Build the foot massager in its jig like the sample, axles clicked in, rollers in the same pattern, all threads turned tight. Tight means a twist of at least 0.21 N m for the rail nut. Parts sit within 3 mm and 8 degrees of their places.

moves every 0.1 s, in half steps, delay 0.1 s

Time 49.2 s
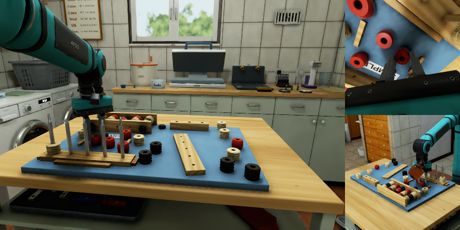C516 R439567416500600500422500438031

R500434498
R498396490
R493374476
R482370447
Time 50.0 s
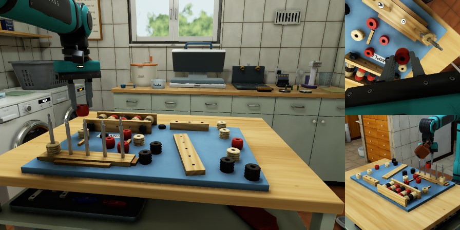C516 R434538403500600500422500438031

R475488425
R485504457
hold
hold
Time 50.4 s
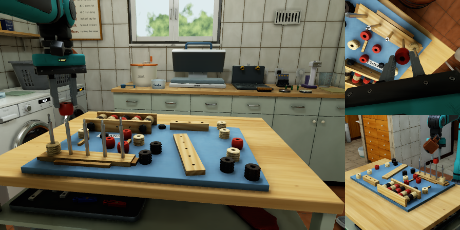C516 R430535391500600500422500438031

hold
hold
R500514498
R498532498
R498554500
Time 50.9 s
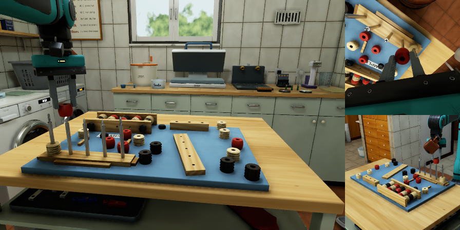C516 R430537391500600500422500438031

R500568500
R500592498
R500610498
R500610498
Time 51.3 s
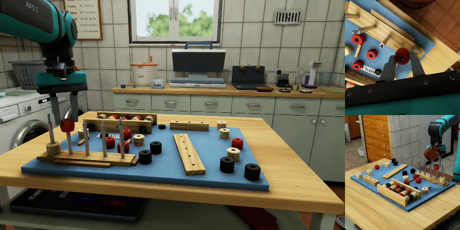C516 R430549391500600499422500438031

R500590498
R500556498
hold
hold
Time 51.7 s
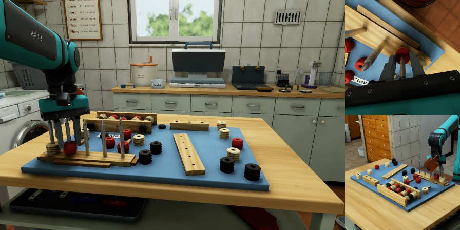C516 R430563391500600500422500438031

hold
hold
R500498498502500500519
hold
hold
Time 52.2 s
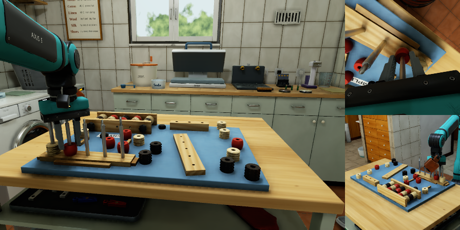C516 R430564391500600500422500438042

hold
R500482498
R500456498
R502420498
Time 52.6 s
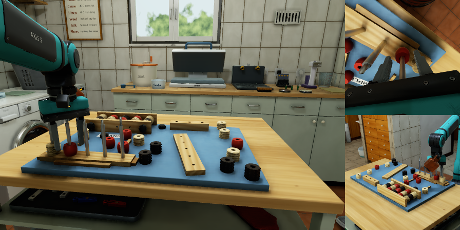C516 R430563391500600500422500438050

R504390498
R518374497
R544376494
R578398491
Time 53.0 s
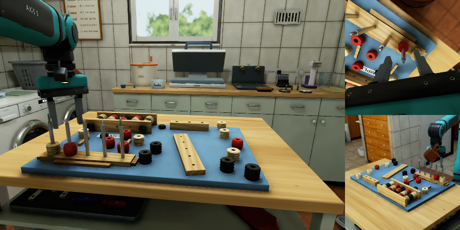C516 R431546391500600501422501438050

R608426488
R626452488
R637468487
R641478487
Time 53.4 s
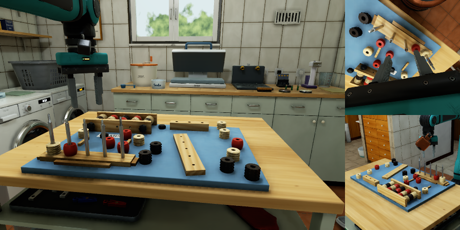C516 R448534389499600501422500438050

R643484485
R639502487
R633528487
R606564490
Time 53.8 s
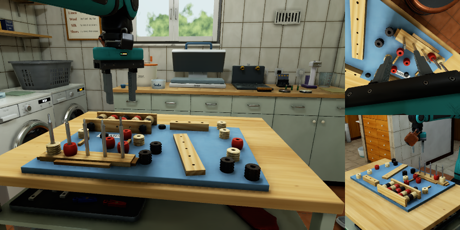C516 R470532388499600501422500438050

R570598492
R534620495
R512626496
R504608498
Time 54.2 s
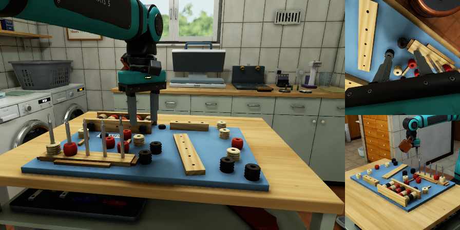C516 R482548387499600500422500438050

R500580498
R500550498500500500500
hold
hold
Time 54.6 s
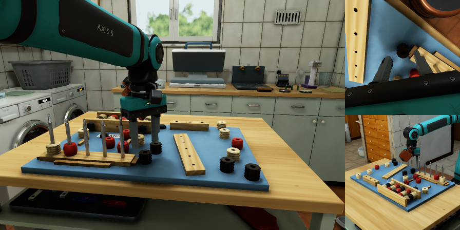C516 R482561387500600500422500438050

hold
hold
R498512498
R498524498
R498534498
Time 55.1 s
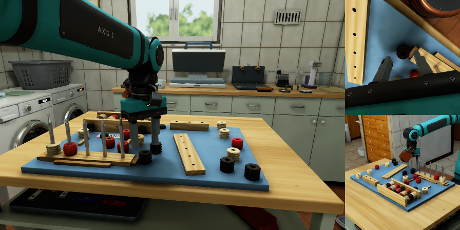C516 R482562387500600500422500438050

R498530498
R498520498
hold
R500502498
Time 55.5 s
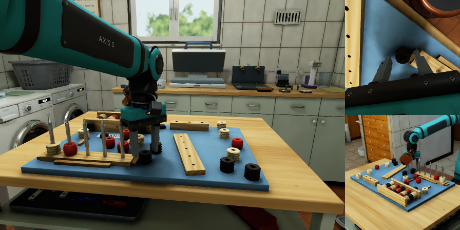C516 R482567387500600500422500438050

hold
hold
R500498498500500500460
R500498498500500500460
R500498498500500500460
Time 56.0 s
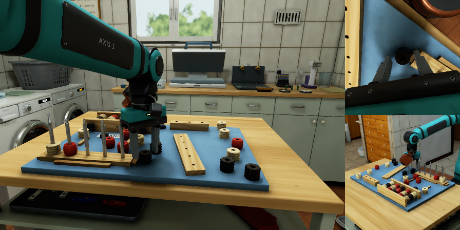C516 R482568387500600500422500438050

R500498498500500500490
R498484498500500500490
R498460498500500500490
R498426500
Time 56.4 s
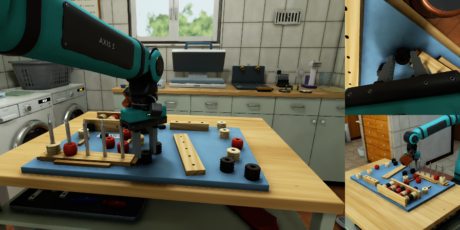C516 R482567386500600500422500438036

R500398498
R500378498
R498368498
R482372499
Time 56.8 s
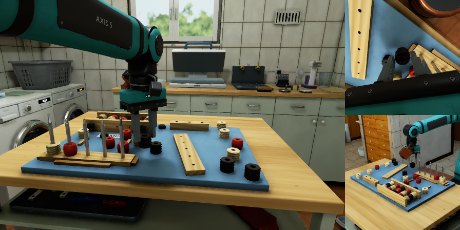C516 R482551387500600500422500438036

R458382501
R426406503
R398434504
R380462506
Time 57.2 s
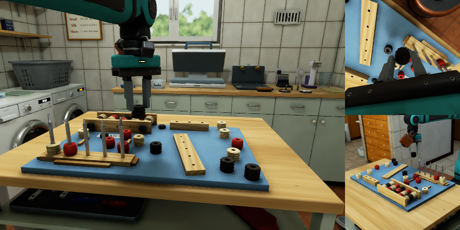C516 R477534387500600500422500438036

R370482505
R370498505
R374512506
R394526506
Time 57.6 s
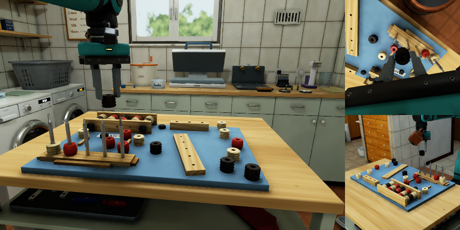C516 R457529388501600500422500438036

R428538503
R460538501
hold
hold
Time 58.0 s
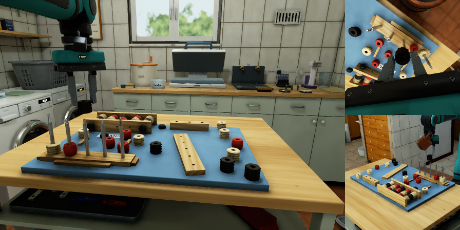C516 R442535389500600500422500438036

hold
hold
R502514498
R502532498
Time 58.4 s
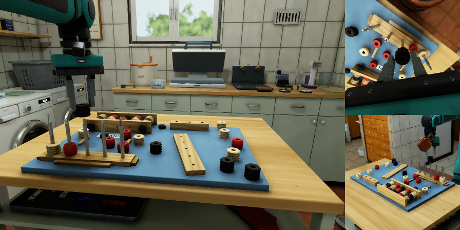C516 R442536389500600500422500438036

R502554498
R500570498
R500592498
R500610498
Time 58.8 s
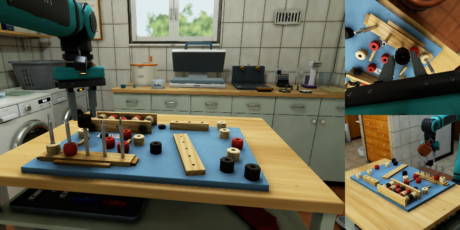C516 R442545389500600500422500438036

R500608498
R500592498
R500558498
hold
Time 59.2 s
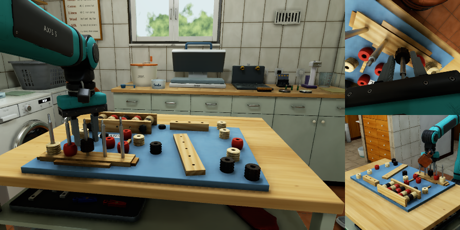C516 R442562389500600500422500438036

hold
hold
hold
R500498498500500500514
hold
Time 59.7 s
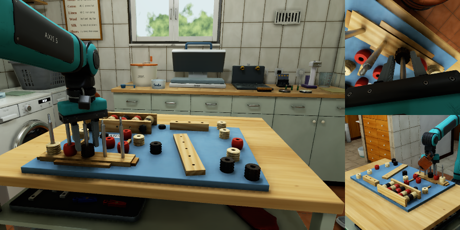C516 R442564389500600500422500438036

hold
hold
R500482498
R500456498
R500422498
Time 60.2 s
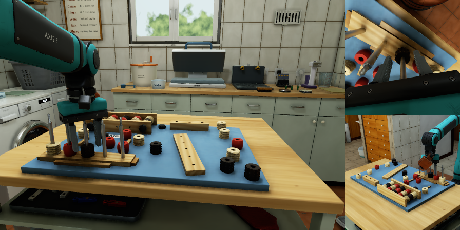C516 R442564389500600500422500438050

R500392498
R504376506
R509376520
R518412547
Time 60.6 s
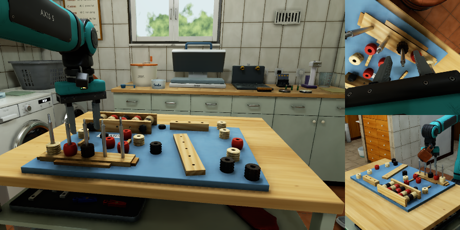C516 R442549389500600500422500438050

R529472575
R535534591
R537578593
R531596577
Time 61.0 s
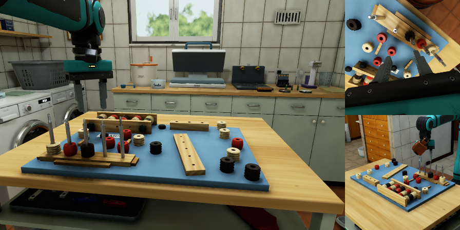C516 R447542402500600500422500438050

R522598553
R515586531
R508564514
R502540504
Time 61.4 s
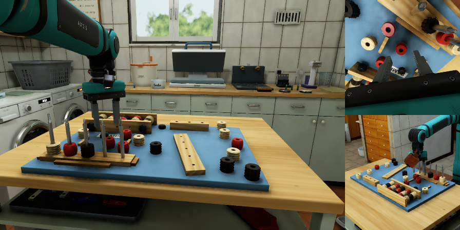C516 R450556410500600499422499438050

hold
R500506498
hold
hold
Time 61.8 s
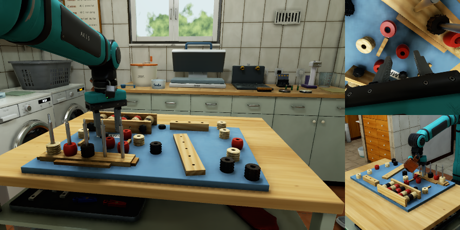C516 R451562411500600500422500438050

hold
R500510498
R500522498
R498532498
R498532498
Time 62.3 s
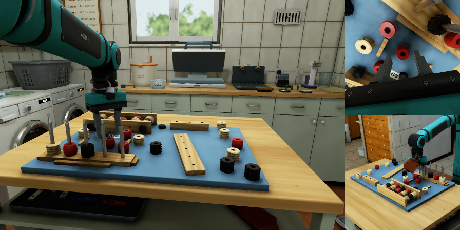C516 R451563411500600500422500438050

R500522498
hold
hold
hold
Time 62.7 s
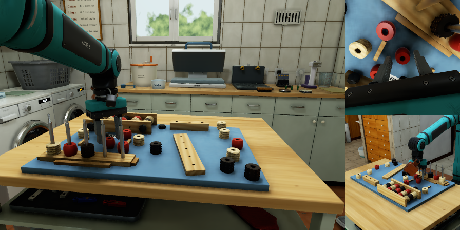C516 R451568411500600500422500438050

R498498498500500500460
R498498498500500500460
R500498498500500500460
R500498498500500500490
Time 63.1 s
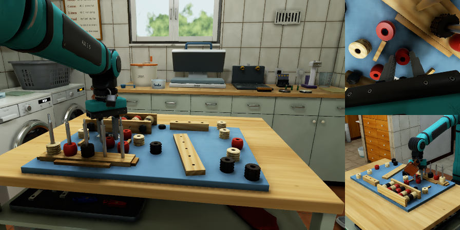C516 R451568411500600500422500438031

R500492498500500500490
R500466498500500500490
R500434498
R500394496
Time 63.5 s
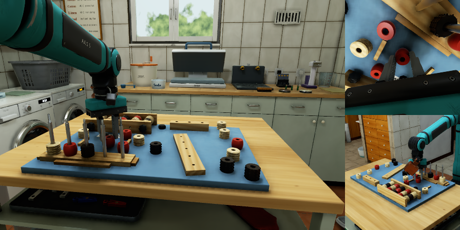C516 R451565411500600500422500438031

R502372488
R505364462
R510374432
R516398398
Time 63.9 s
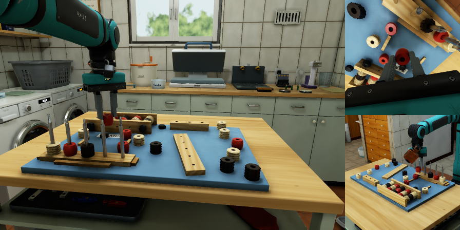C516 R451546408500600500422500438031

R518426383
R518466397
R513496422
R507510458
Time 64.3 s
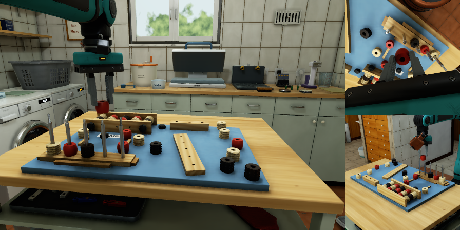C516 R454535390500600500422500438031

hold
hold
hold
R500514496
R500530494
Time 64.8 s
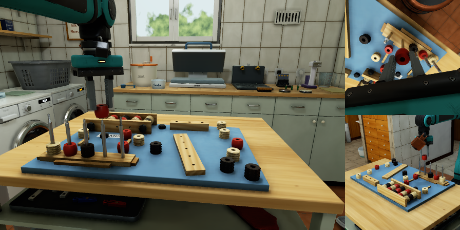C516 R455536388500600500422500438031

R500552494
R500568496
R500592498
R500610498
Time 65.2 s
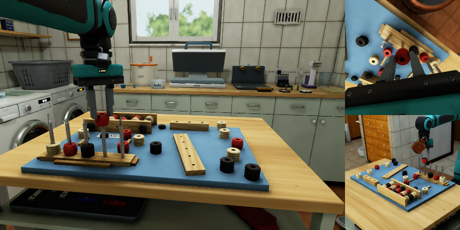C516 R455545387500600500422499438031

R500610498
R500592498
R500556498
R500526498
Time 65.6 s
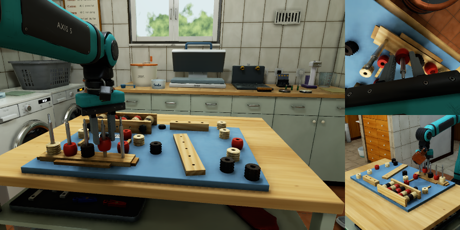C516 R455560387500600499422499438031

hold
hold
hold
R500498498502500498519
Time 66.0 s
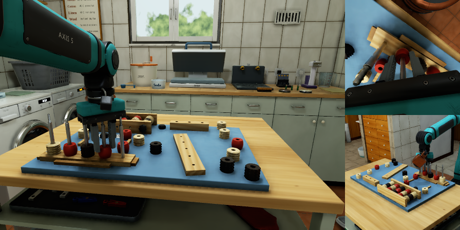C516 R455564387500600500422500438031

hold
hold
R500498498500500500500
R500482498
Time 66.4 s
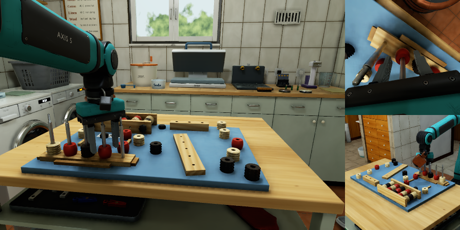C516 R455564387500600501422501438050

R500454498
R500416498
R500384498
R508374510
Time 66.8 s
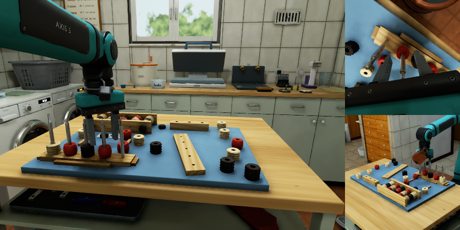C516 R455556387500600500422500438050

R519384531
R536428557
R551490580
R561544594
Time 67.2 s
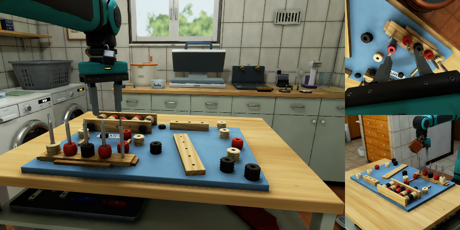C516 R459539395500600500422500438050

R563576598
R561586594
R557584588
R546576570
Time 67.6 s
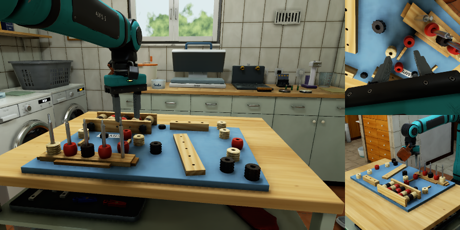C516 R468551409500600500422500438050

R528560545
R513540520
R504520506
R500506500
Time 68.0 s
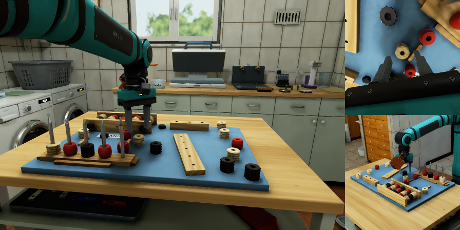C516 R473561417500600500422500438050

hold
hold
hold
R500510498
R500524498
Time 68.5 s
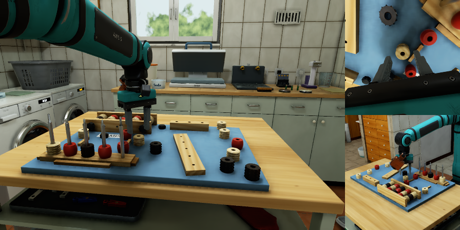C516 R473562417500600500422500438050

R500532498
R498532498
R498520498
hold
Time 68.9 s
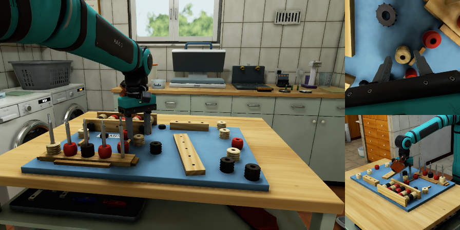C516 R473567417500600500422500438050

R500502498
hold
hold
R500498498500500500460
R500498498500500500460
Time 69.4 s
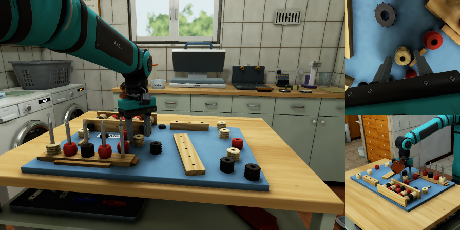C516 R473568417500600500422500438050

R500498498500500500460
R498498498500500500490
R498482498500500500490
R498456494500500500490
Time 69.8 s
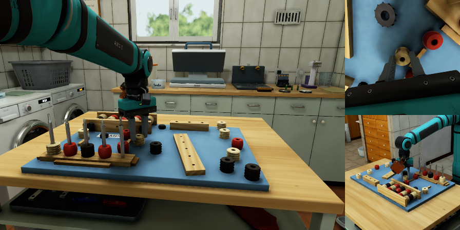C516 R473568417500600500422500438031

R497424482500500500490
R493398464
R488384442
R485382425
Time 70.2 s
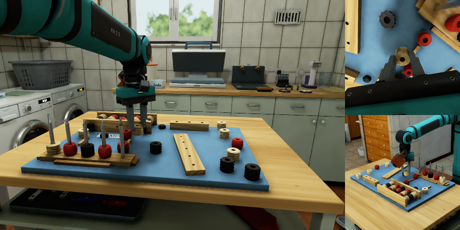C516 R472553412500600500422500438031

R481388415
R481392409
R479404403
R480418397
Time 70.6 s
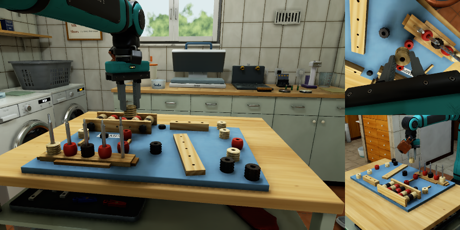C516 R470538400500600500422500438031

R481452409
R488494438
R493520468
R498524488
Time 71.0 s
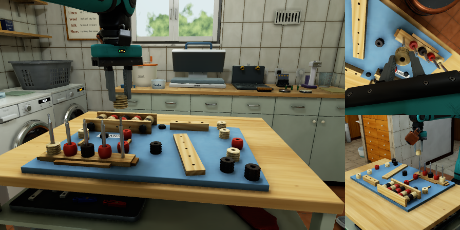C516 R467531387500600500422500438031

hold
hold
hold
hold
R500512498
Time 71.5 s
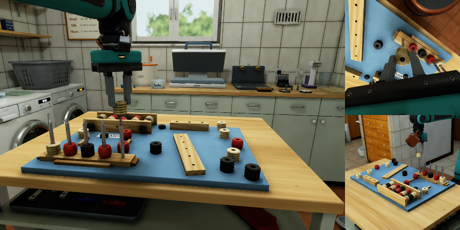C516 R467533386500600500422500438031

R502526496
R502538496
R500542496
R500552496
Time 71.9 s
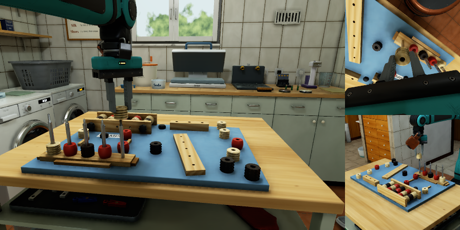C516 R467538386500600500422500438031

R500564498
R500584498
R500598498
R500594498
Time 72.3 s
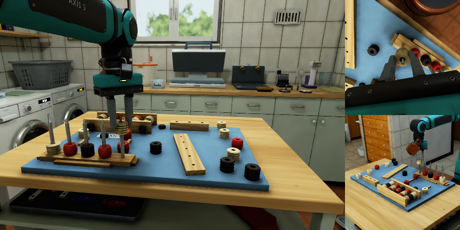C516 R467549386500600500422500438031

R500578498
R500548498
hold
hold
